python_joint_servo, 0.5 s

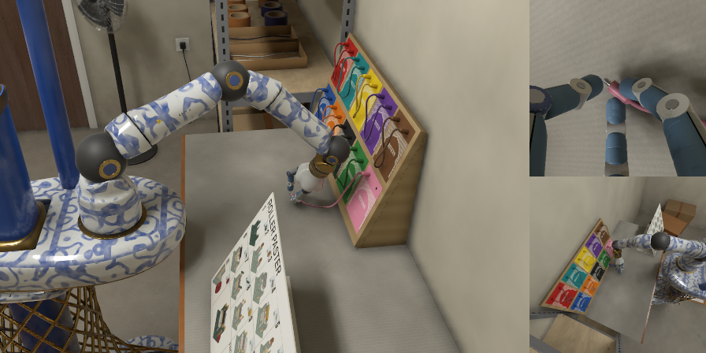R joints -26 64 -28 74 -123 -74 -150, 568 203 29, -30 44 -85, 52 -67 -53, 15, tips 0 -23 147, 11 4 150, -11 4 150. Torso joints 585. Base. Camera 327 -1026 963, 10 81 -57, 99 -12 -1
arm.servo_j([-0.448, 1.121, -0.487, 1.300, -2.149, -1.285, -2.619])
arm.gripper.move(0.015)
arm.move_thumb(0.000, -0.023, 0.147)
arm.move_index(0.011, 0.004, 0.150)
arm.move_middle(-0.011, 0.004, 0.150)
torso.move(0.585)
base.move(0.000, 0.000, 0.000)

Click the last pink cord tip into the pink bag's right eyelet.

arm.servo_j([-0.431, 1.103, -0.445, 1.419, -2.052, -1.238, -2.586])
arm.gripper.move(0.000)
arm.move_index(0.003, 0.003, 0.147)
arm.move_middle(-0.003, 0.003, 0.147)
